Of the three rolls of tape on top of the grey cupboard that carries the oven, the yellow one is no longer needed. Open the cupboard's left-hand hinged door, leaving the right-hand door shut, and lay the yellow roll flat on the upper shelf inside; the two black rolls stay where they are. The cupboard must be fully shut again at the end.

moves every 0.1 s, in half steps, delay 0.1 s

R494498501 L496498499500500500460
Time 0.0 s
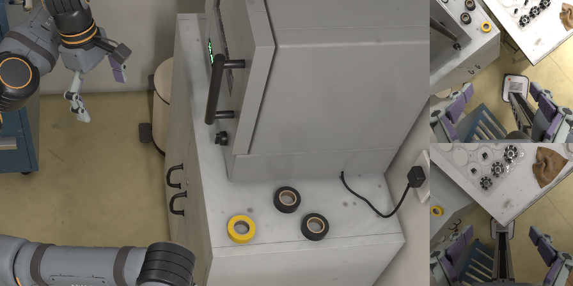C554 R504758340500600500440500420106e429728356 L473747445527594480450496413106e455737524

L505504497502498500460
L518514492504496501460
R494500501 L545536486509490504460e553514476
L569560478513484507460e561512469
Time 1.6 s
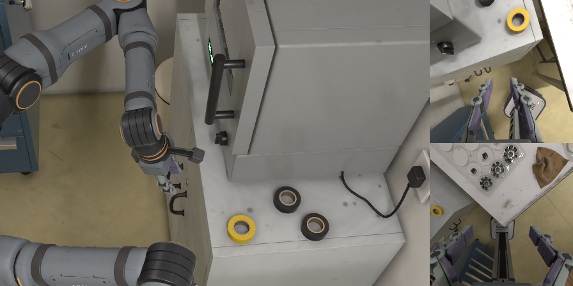C554 R504758340500600500440500420106e429728356 L508807440530594513486518403036e476752513

L504640534501484478500
L499636539499486477500e462600520
L493634548498486475500e446600526
L488632557496486474500e425606531
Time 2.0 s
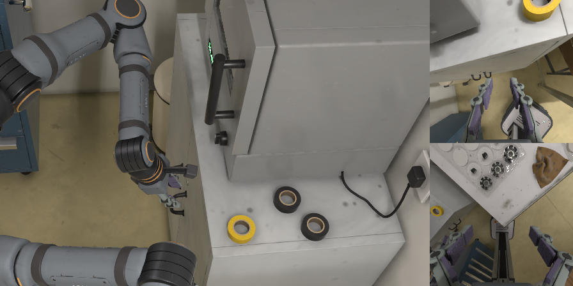C554 R505758340500600500440500420106e429728356 L510830445540590517497520402036e474761514

L482628568494486472500e415586537
L478624575494488472500e396576539
L473620584493488469500
L472614592493490469500
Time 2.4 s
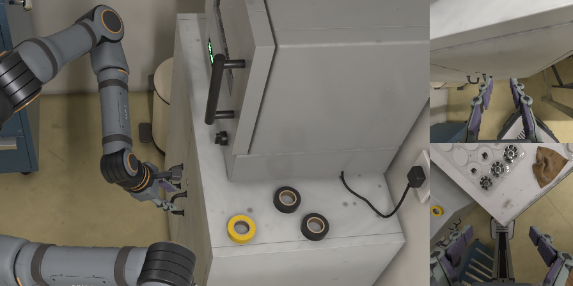C554 R504758340500600500440500420106e429728356 L508852456552583518507517402036e461777519

L466608599491492471500
L462602604491494471500
L458598607491494471500
L453596608493494471500
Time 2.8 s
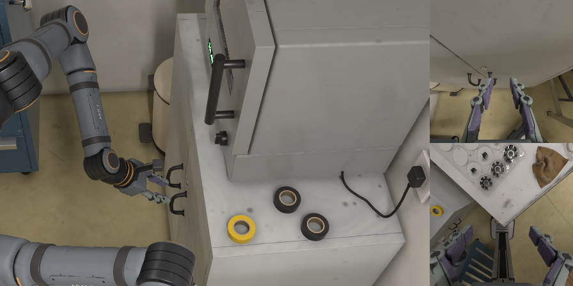C554 R504758340500600500440500420106e429728356 L503870472565574518515510402036e441784524

L449592609492496473500
L445592608494496476500
L444592606493498478500
L441594601495496480500
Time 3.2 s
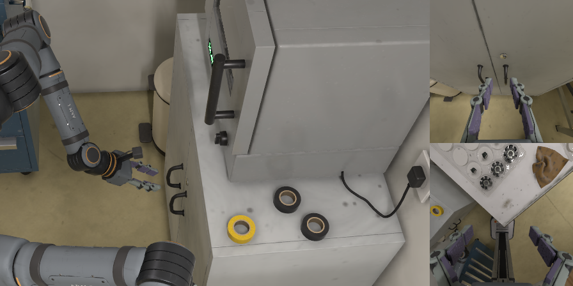C554 R504758340500600500440500420106e429728356 L496885489575564517519504402036e419789523

L444584585496498485500
L453568565498498489500
L467544541
hold
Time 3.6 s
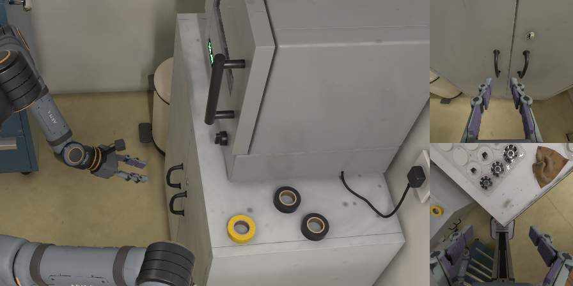C554 R504758340500600500440500420106e429728356 L488899503580557517520500402036e408795517

L492508508
hold
hold
hold
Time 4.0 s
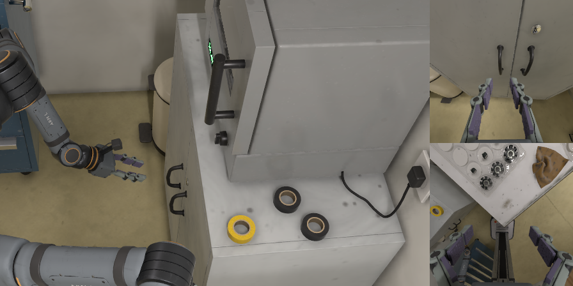C554 R504758340500600500440500420106e429728356 L486901505580557517520500402036e406797515

hold
hold
L496496499
hold
hold
L498496500
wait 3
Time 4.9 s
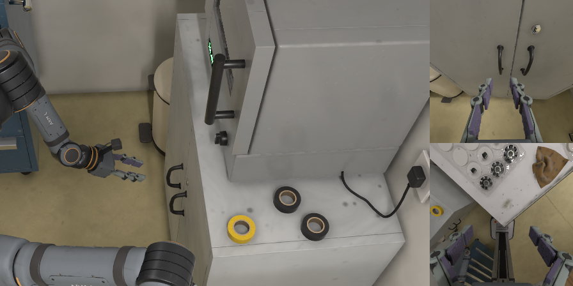C554 R504758340500600500440500420106e429728356 L486900505580557517520500402036e406797515

L507506504
L521516507
L546534513498502500500
L568548518
L579556523
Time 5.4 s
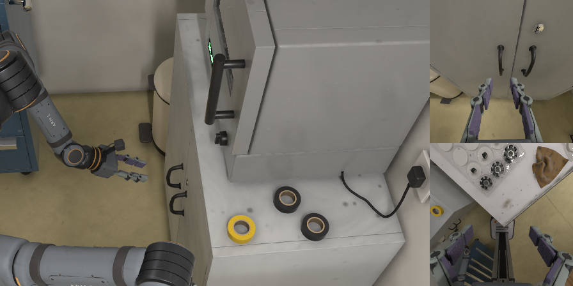C554 R504758340500600500440500420106e429728356 L489903506580557517520500402036e408799514

L581556522
L570550517
L559540512
L541530508
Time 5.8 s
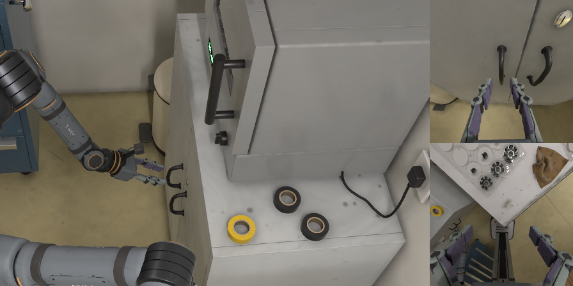C554 R504758340500600500440500420106e429728356 L502912509581557515519499402036e418808508

L527520507
L514510503
hold
hold
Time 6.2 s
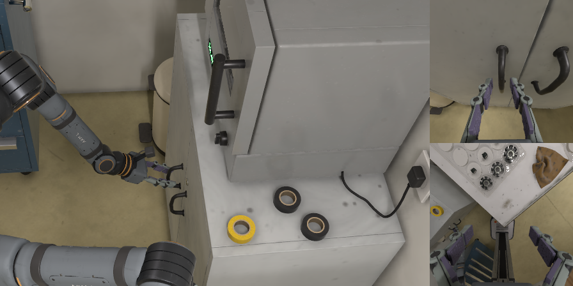C554 R504758340500600500440500420106e429728356 L508917510580557516519499402036e423813503

L500498500500500500464
hold
hold
hold
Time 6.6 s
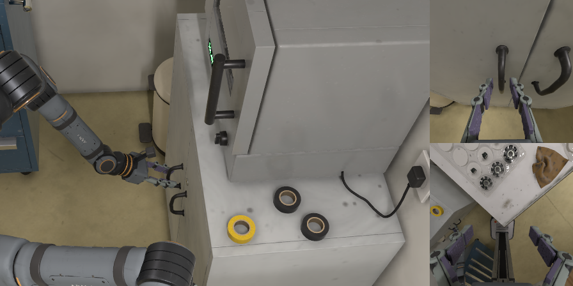C554 R504758340500600500440500420106e429728356 L509917510580557516519499402031e423813503

hold
hold
L496498501
L487498501
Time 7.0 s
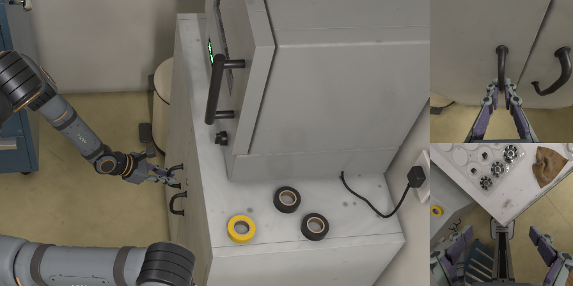C554 R504758340500600500440500420106e429728356 L509917510580557516519500402010e423813503

L475498500
L456498502
L435498505500500500500
L409498511
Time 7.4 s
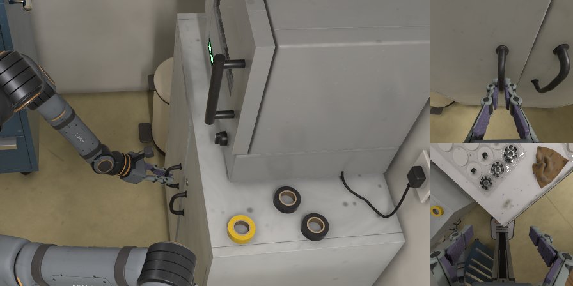C554 R505759340500600500440500420106e429728356 L507917510581557515519500402010e422813503

L389498518500500500500
L380498527500500500500
L379498534
L383498542500500500500
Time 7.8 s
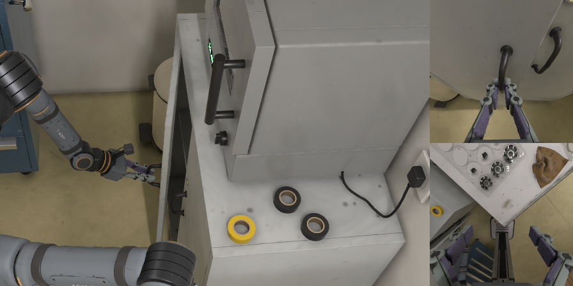C554 R504758340500600500440500420106e429728356 L491917512581557514518499402011e413809506

L385498550
L389500558500500500500
L392500564
L396500572500500500500
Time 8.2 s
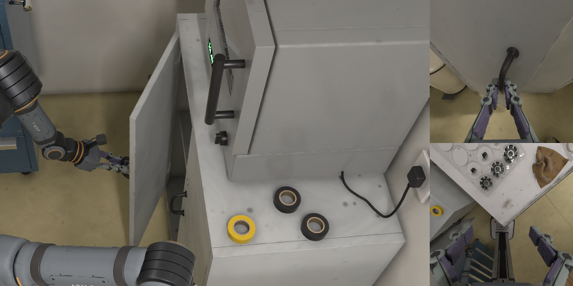C554 R504758340500600500440500420106e429728356 L472917519581557513517500401011e405806507

L401500577
L412500575500500502500
L426500568
L445500557
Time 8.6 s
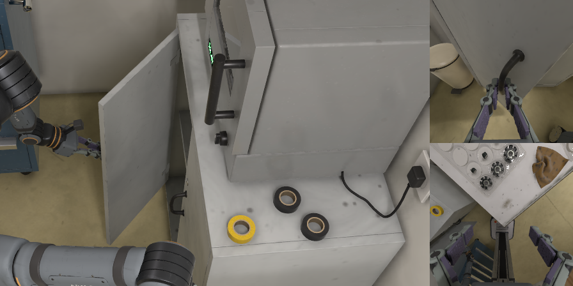C554 R504758340500600500440500420106e429728356 L456917531582556513516500401011e402806506

L459500542
L476500523
L487500511
hold
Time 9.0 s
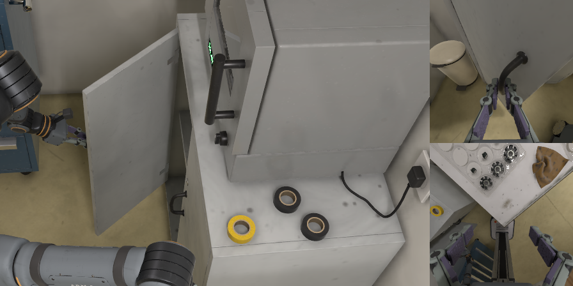C554 R504758340500600500440500420106e429728356 L449917539581557512515500401011e404808504

hold
hold
L496500499500500500517
hold
hold
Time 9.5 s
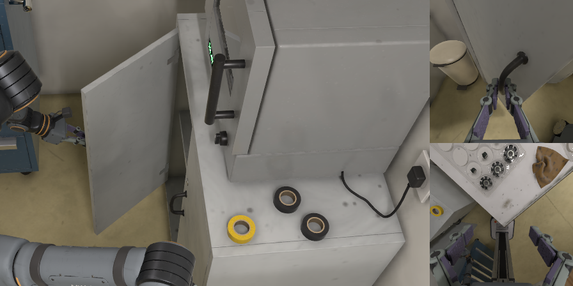C554 R504758340500600500440500420106e429728356 L448917539581557512515500401011e404809503

hold
hold
hold
L496498499
L484492498
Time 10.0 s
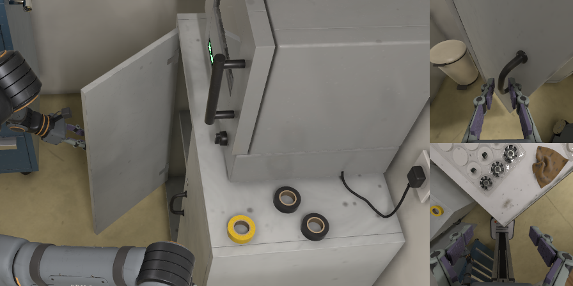C554 R504758340500600500440500420106e429728356 L448917539581557513515500401028e404809503

L466486494
L445476489
L430472481502498500500
L422472456504496501500
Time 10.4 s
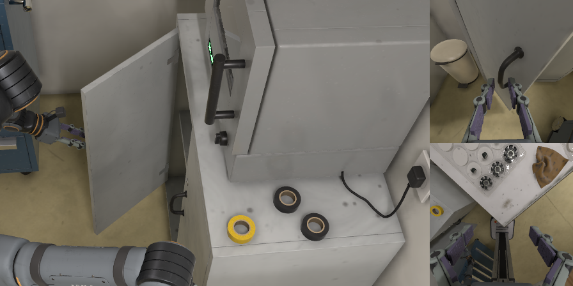C554 R504758340500600500440500420106e429728356 L443915538581557513516500401028e400806504

L425478428506492499500
L451482398508488500500
L482484378510484500500
L521482369512484503500
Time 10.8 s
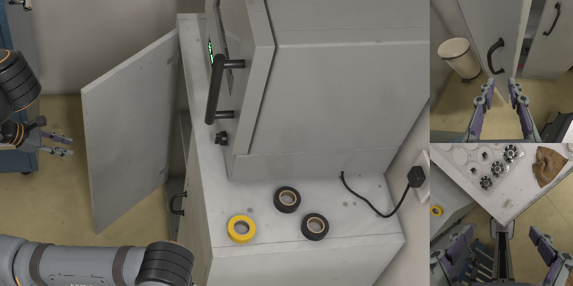C554 R504758340500600500440500420106e429728356 L432912526580557519521504402028e389800504

L548478372512484503500
L572470382509488504500
L588462392507490504500
L597452404505492505500
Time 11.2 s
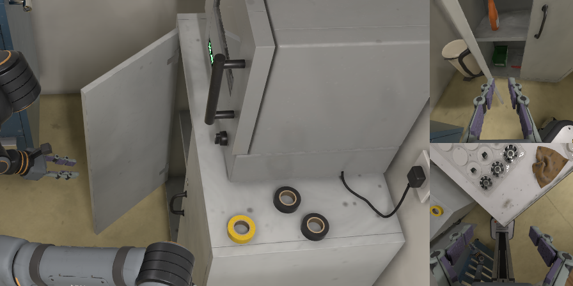C554 R504759340500600500440500420106e429728356 L440908506576557530530511405028e381797499

L602444411502494507500
L604434418501496506500
L603428422498498508500
L602422426498500508500
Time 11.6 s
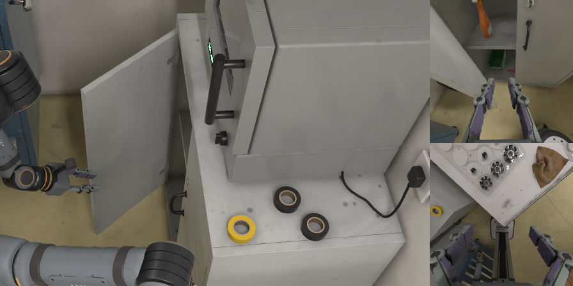C554 R504759340500600500440500420106e429728356 L457899491572560534533513407028e380797498

L600420427498502510500
L596416427497504512500
L592414426497506512500
L589410423497506514500
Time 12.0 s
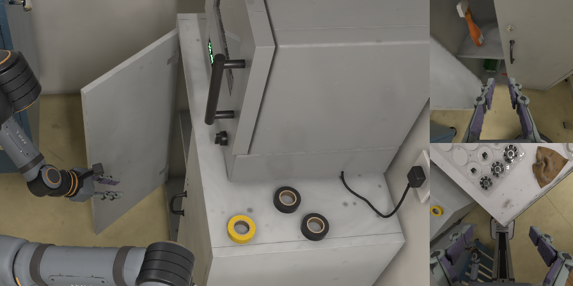C554 R504758340500600500440500420106e429728356 L474886480569565533532514406028e385798502

L587410422497508514500
L583406419496508516500
L577404420496510516500
L574400417496512516500
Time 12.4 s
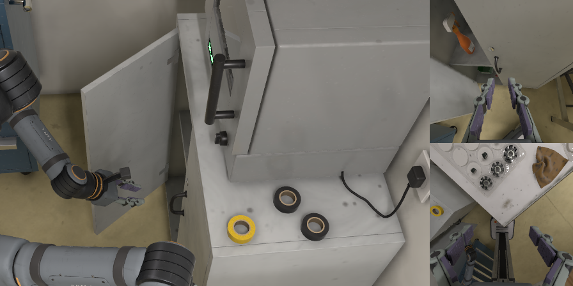C554 R504758340500600500440500420106e429728356 L488871467564571529527514405028e398803507

L569398418496512516500
L567396419496514516500
L562392420496514516540
L560388424497518514540
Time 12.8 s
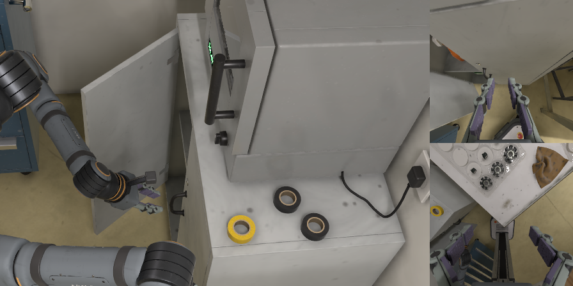C554 R504758340500600500440500420106e429728356 L500855454559578522519514403028e418808508

L557384425497518512540
L554380429496522509540
L553378433496522509540
L559378436495526505540
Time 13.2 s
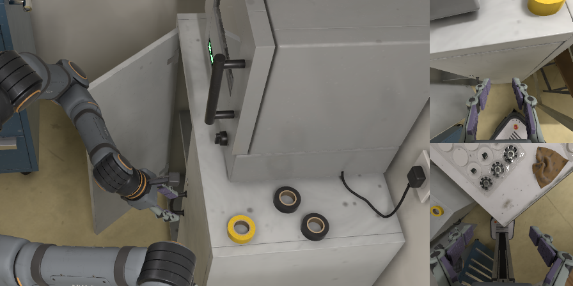C554 R504758340500600500440500420106e429728356 L510836441556582514507513401053e442809505

L566384440493528502529
L587402445490532500500
L604424451488534499500
L614452462486534497500
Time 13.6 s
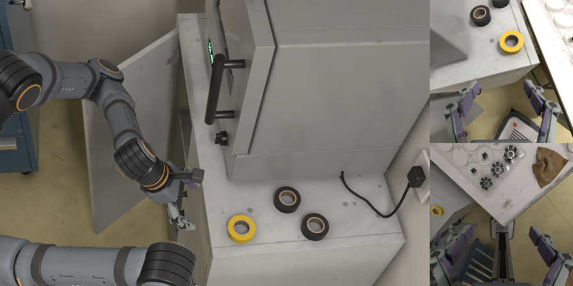C554 R504758340500600500440500420106e429728356 L522819432555583502490509401088e463801502

L612474470484530496500
L593490479484524496500
L571500488486518497500
L541502493
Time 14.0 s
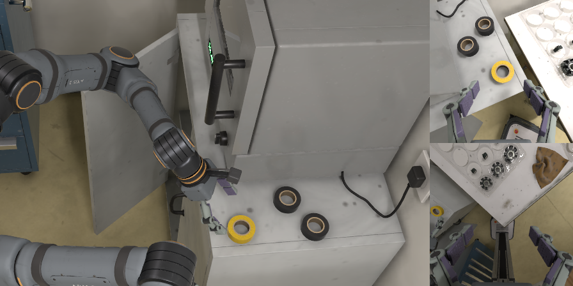C554 R505758340500600500440500420106e429728357 L540814427555583487474502403088e472791503

L519502498
hold
hold
hold
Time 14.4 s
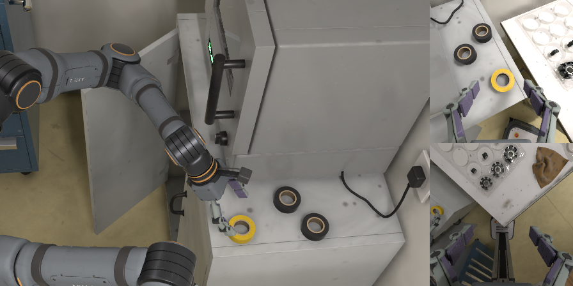C554 R504758340500600500440500420106e429728356 L544815427555582483471500404088e473789504

hold
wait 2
L496498501500502500500
hold
hold
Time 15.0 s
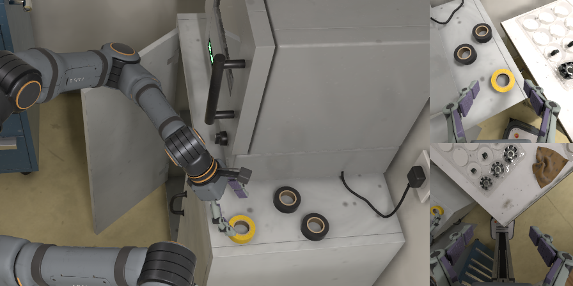C554 R504758340500600500440500420106e429728356 L544815427555582483471500404088e472789504

L496498501
hold
hold
L499512498
L504526493
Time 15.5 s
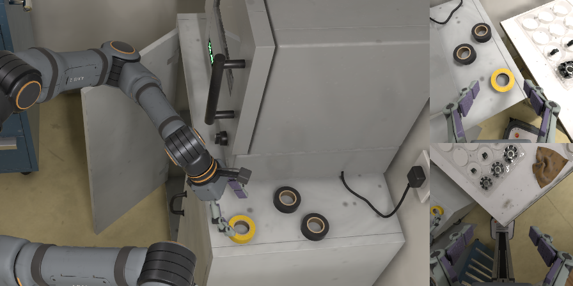C554 R504758340500600500440500420106e429728356 L544815427555582483470500404088e472788504

L511542490
L517548490
L516544492
L512536495
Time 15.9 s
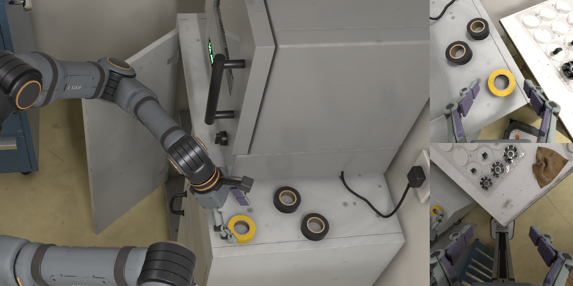C554 R504758340500600500440500420106e429728356 L546822425555582483470500404088e470797499

L505520497
L500508500
hold
L498498501500500500462
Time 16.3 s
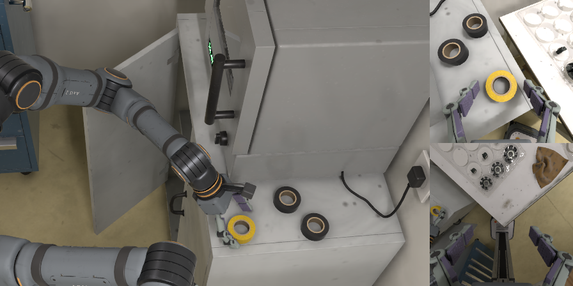C554 R504758340500600500440500420106e429728356 L548826424555582483470500405088e468802496

hold
hold
hold
hold
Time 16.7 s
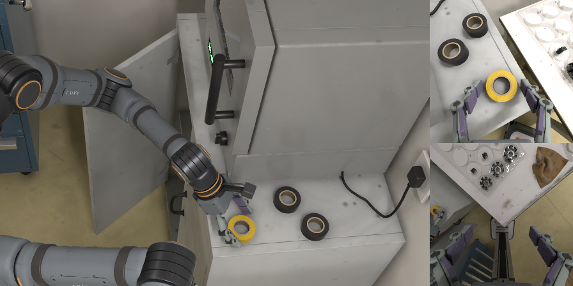C554 R504758340500600500440500420106e429728356 L548826425555582483470500405071e468802496

hold
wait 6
L498496500
hold
hold
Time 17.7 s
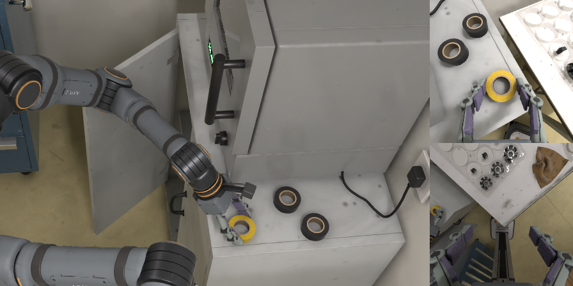C554 R504758340500600500440500420106e429728356 L548826425555582483470500405059e468802496

L498496501
hold
hold
hold
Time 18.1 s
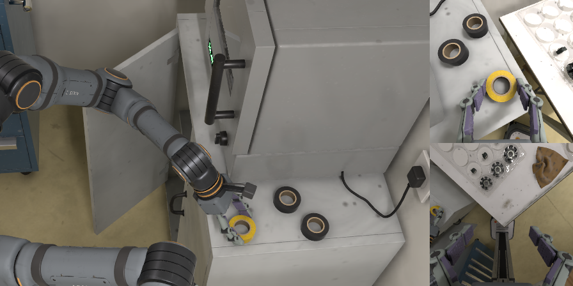C554 R504758340500600500440500420106e429728356 L548826425555582483470500405059e468802496

L489482502
L478464505500498500500
L451444507502494500500
L423436510503490505500
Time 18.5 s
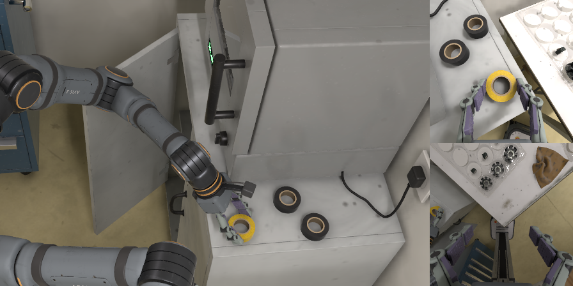C554 R505758340500600500440500420106e429728356 L547824425555582483471500404059e469800497

L390446512504482509500
L368466517503474513500
L362500524502468517500
L371530533502464519500
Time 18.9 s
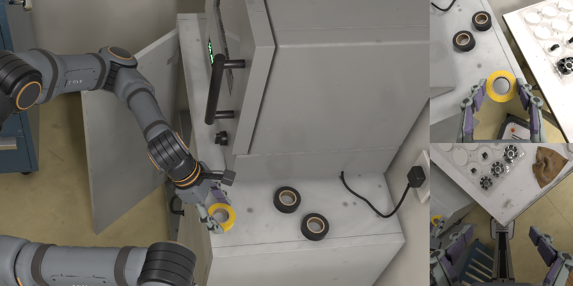C554 R504758340500600500440500420106e429728356 L532815426553584488479500402059e471791504

L393568544502462519500
L417594554503460515500
L441614564502460511500
L456622572501460506500
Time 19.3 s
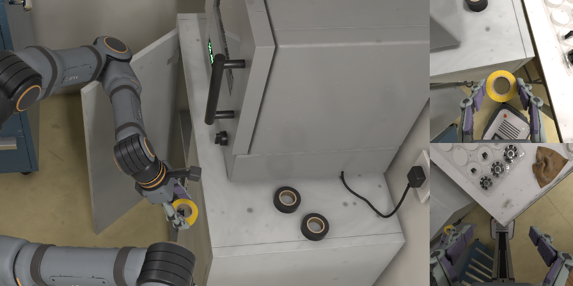C554 R504758340500600500440500420106e429728356 L514824432547588499499500400059e466790509

L465624578499462504500
L470622583500464500500
L474616588500468500500
L475612593500470498500
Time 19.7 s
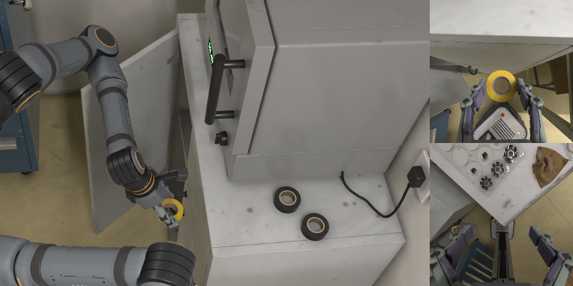C554 R504758340500600500440500420106e429728356 L508845444544589509521500402059e458788516

L478606600500472498500
L477604605501472496500
L476598609501474496500
L477592614503474497500
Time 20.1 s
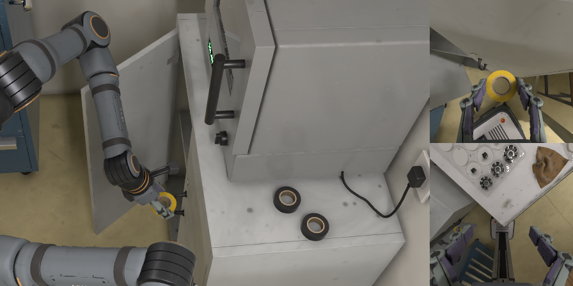C554 R504758340500600500440500420106e429728356 L504863460543589517538500407059e453783521

L478586618502476499500
L478580624502476499500
L482574627500478498500
L487568631501478496500
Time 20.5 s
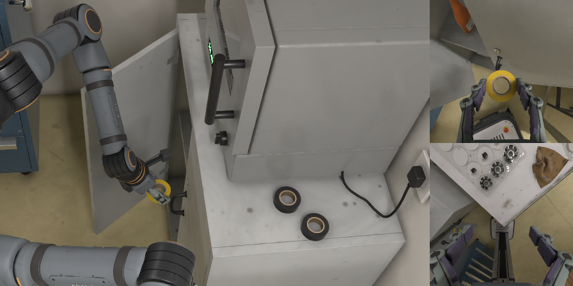C554 R504758340500600500440500420106e429728356 L501879479541588524550500414059e449780524

L496562635503478497500
L506552637505478497500
L525538634507478498500
L542524625508480500500
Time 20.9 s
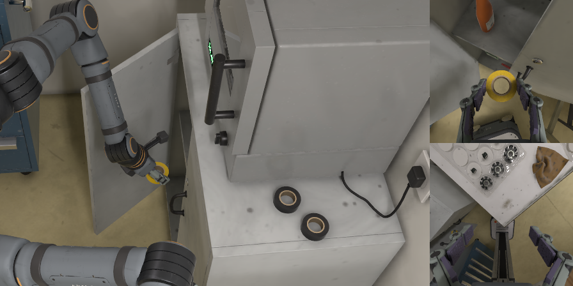C554 R504758340500600500440500420106e429728356 L500890501540587530561500421059e446778525

L549508596510484500500
L546498567508490500500
L529492534
hold
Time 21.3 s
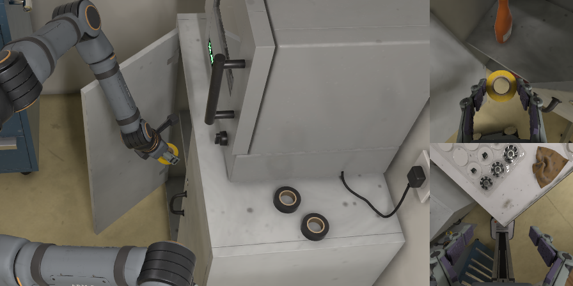C554 R504758340500600500440500420106e429728356 L507894518536585537568503427059e448778525

L503494503
hold
hold
hold
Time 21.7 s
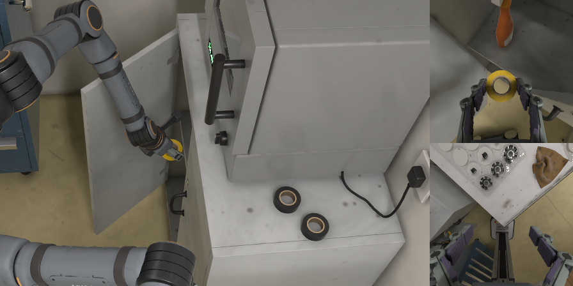C554 R504758340500600500440500420106e429728356 L509893520536585539569504427059e449778524

hold
R494500501
R494508501e500510500 L498506500e498514500
R494526501e500526500 L498522500e498530500
R494546501e500542502 L498544500e490554498
R494560501e500552502 L498558500e486570497
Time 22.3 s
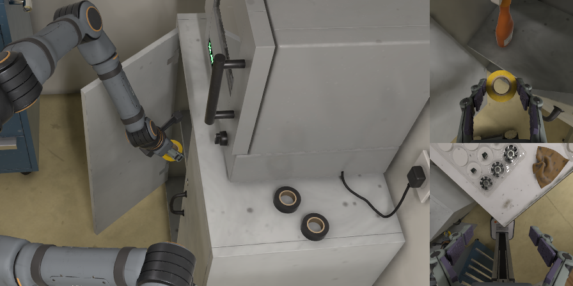C554 R504760340500600500440500420106e429729356 L509894520536585539569504427059e449779524

R494564501e500554502 L498562500e486576497
R492560500e500556500 L498558500e494566499
R492546500e500558500 L498542500e514542501
R492526500e500542500 L498524500e516520502
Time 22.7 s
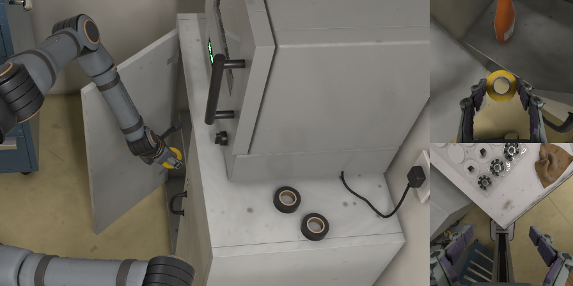C554 R504770340499600500440500420106e429738357 L509905520536585539569504428059e447791524

hold
hold
hold
L511500507496502499500
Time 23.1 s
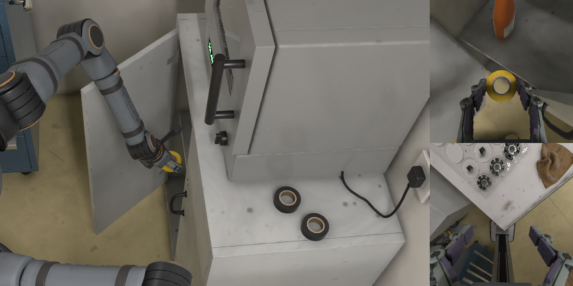C554 R504773340500600500440500420106e429743356 L509908520536585539569504427059e449793524

L530504513494504501500
L559508527489510503500
L582512536488514507500
L589512542488516507500
